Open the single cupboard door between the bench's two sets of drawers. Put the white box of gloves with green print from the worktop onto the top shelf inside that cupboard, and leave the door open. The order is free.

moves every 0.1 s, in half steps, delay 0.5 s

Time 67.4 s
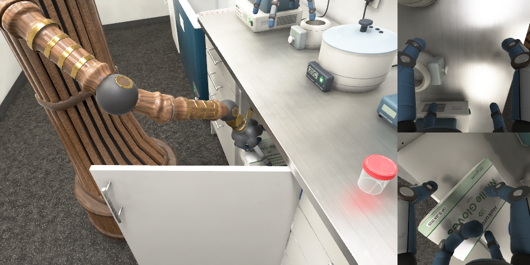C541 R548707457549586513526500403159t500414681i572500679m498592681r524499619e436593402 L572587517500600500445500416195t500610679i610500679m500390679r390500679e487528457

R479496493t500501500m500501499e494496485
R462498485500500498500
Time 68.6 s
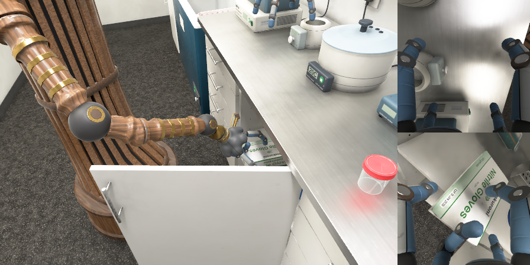C541 R538709452568571517524500403168t500417679i572500679m500605679r524499618e411610393 L572587516500600500445500416195t500610679i610500679m500390679r390500679e488528457

R557498511r501499499
R555498511r502498497
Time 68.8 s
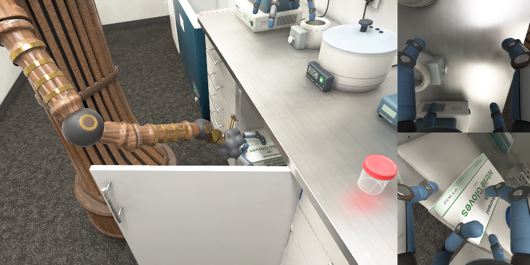C541 R538710452571568517523500403168t500417679i572500679m500605679r524499618e408613394 L572587517500600500445500416195t500610679i610500679m500390679r390500679e488528457

R553496511r503498497
R551496511r503499496
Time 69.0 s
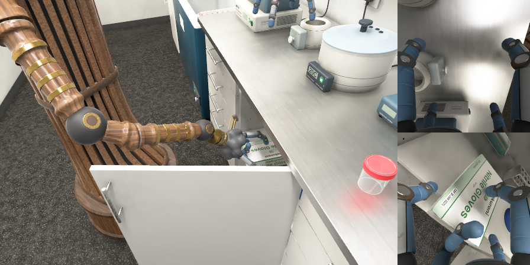C541 R542710453572567517523500403168t500417679i572500679m500605679r524499617e410613396 L572587516500600500445500416195t500610679i610500679m500390679r390500679e488528457

R541496509r503499496
R531496506
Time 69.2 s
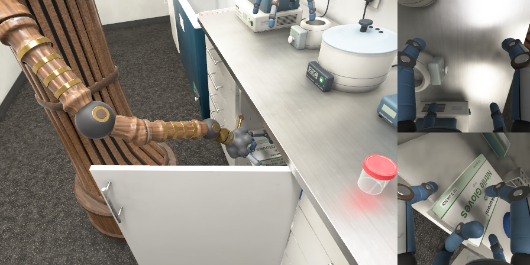C541 R550710455572567517523500403168t500417679i572500679m500605679r525498616e418610402 L572587516500600500445500416195t500610679i610500679m500390679r390500679e487528457

R514498504
hold
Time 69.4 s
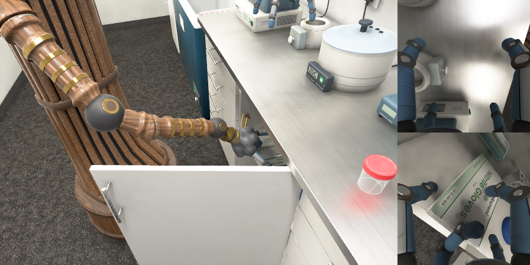C541 R556710456572567517523500403168t500417679i572500679m500605679r526497613e424608407 L572587516500600500445500416195t500610679i610500679m500390679r390500679e487528457

R498496500
hold
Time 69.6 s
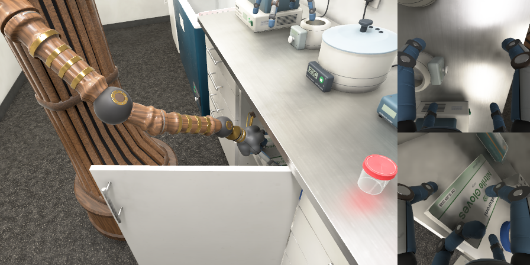C541 R562710457572567517523500403168t500417679i572500679m500605679r528496611e429606412 L572587517500600500445500416195t500610679i610500679m500390679r390500679e487528457

R492496499
R470494494e481504471
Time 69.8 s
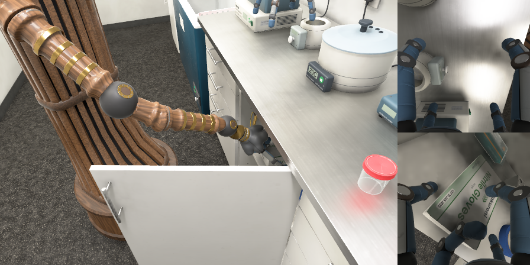C541 R564710458572567517523500403168t500417679i572500679m500605679r529496609e431605414 L572587517500600500445500416195t500610679i610500679m500390679r390500679e487528457

R447488489e459512444
R427476485e443512424
R417466485
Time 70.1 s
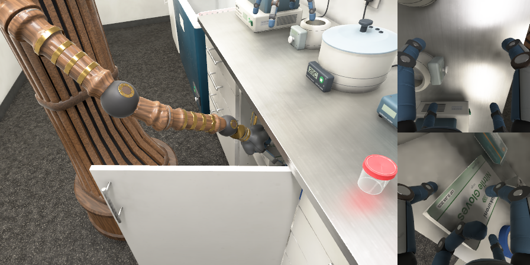C541 R564710458572567517523500403168t500417679i572500679m500605679r529496609e431605414 L572587517500600500445500416195t500610679i610500679m500390679r390500679e487528457

R413456485
R411448485e425502424
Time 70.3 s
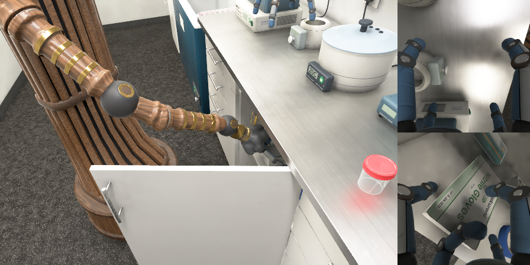C541 R563710457572567517523500403168t500417679i572500679m500605679r529496609e429605411 L572587517500600500445500416195t500610679i610500679m500390679r390500679e488528457

R411444483e427494424
R410440482e429490428
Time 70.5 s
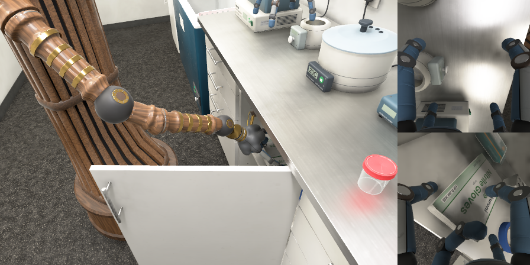C541 R558709456572567517523500403168t500417679i572500679m500605679r529496609e426606407 L572587517500600500445500416195t500610679i610500679m500390679r390500679e488528457

R409440484e430486435
R411438483e433480439
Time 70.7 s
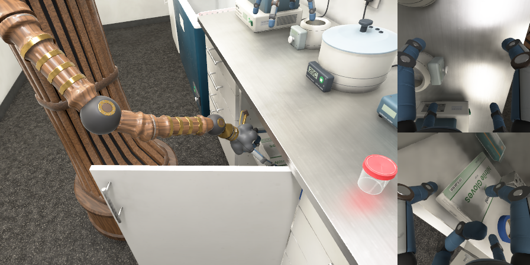C541 R547704454573567517523500403168t500417679i572500679m500605679r529496609e413609394 L572587516500600500445500416195t500610679i610500679m500390679r390500679e488528457

R421446486
R437458488
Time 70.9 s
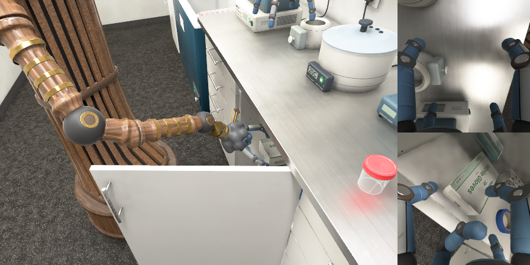C541 R540699452573567517523500403168t500417679i572500679m500605679r529496609e409609390 L572587516500600500445500416195t500610679i610500679m500390679r390500679e488528457

R461474493
R482490498
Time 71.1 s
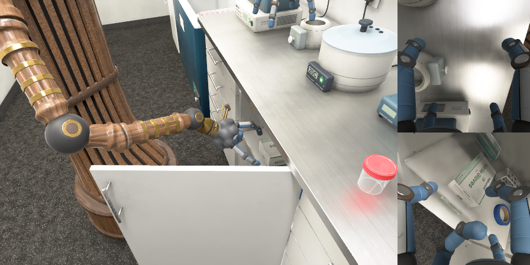C541 R528691450573566517523500403168t500417679i572500679m500605679r529496609e396608378 L572587516500600500445500416195t500610679i610500679m500390679r390500679e488528457

R496498501
hold
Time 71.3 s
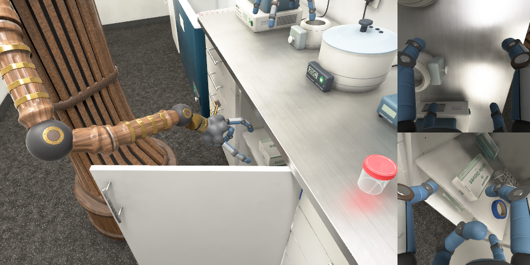C541 R519684448573566517523500403168t500417679i572500679m500605679r529496609e388607373 L572587516500600500445500416195t500610679i610500679m500390679r390500679e488528457

hold
hold
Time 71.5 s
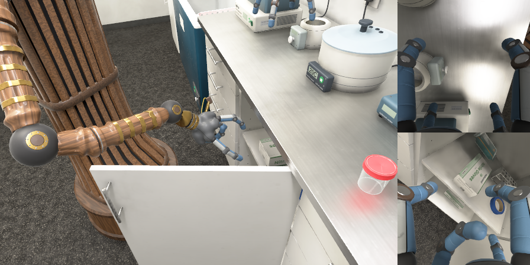C541 R514681447573566517523500403168t500417679i572500679m500605679r529496609e386606371 L572587516500600500445500416195t500610679i610500679m500390679r390500679e488528457

hold
hold
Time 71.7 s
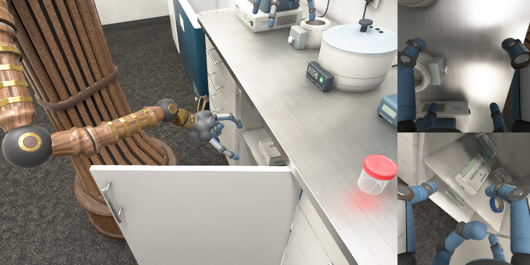C541 R512680446573567517523500403168t500417679i572500679m500605679r529496609e384606370 L572587516500600500445500416195t500610679i610500679m500390679r390500679e488528457

hold
hold
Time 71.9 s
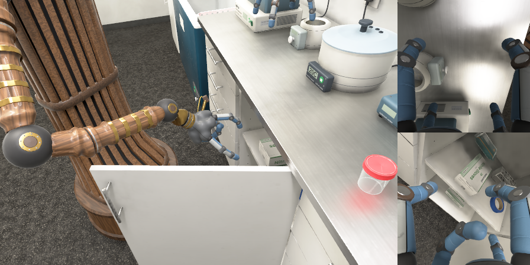C541 R512680447572567517523500403168t500417679i572500679m500605679r529496609e384606370 L572587516500600500445500416195t500610679i610500679m500390679r390500679e488528457

hold
hold
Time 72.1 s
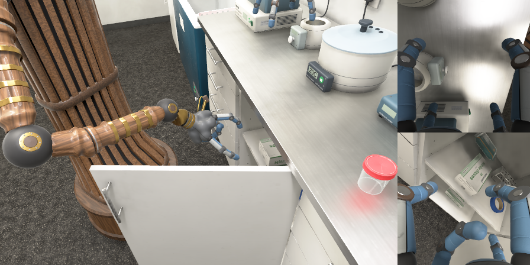C541 R512680447572567517523500403168t500417679i572500679m500605679r529496609e384606370 L572587516500600500445500416195t500610679i610500679m500390679r390500679e488528457

hold
hold
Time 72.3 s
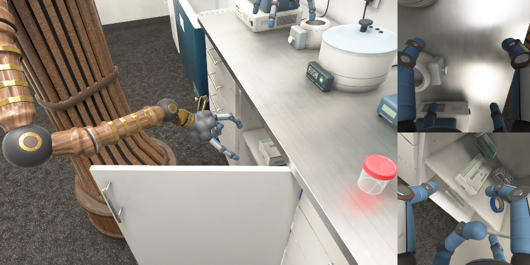C541 R512680447572567517523500403168t500417679i572500679m500605679r529496609e384606370 L572587516500600500445500416195t500610679i610500679m500390679r390500679e488528457

hold
hold
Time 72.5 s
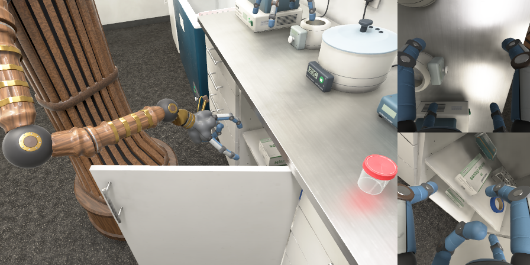C541 R512680447572567517523500403168t500417679i572500679m500605679r529496609e384606370 L572587516500600500445500416195t500610679i610500679m500390679r390500679e488528457

hold
hold
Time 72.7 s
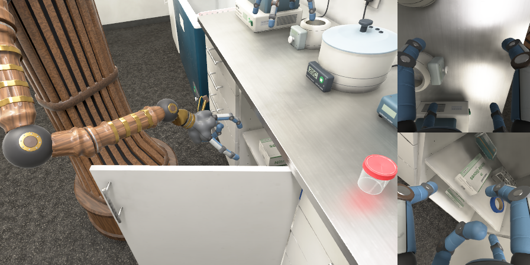C541 R512680447572567517523500403168t500417679i572500679m500605679r529496609e384606370 L572587516500600500445500416195t500610679i610500679m500390679r390500679e488528457

done
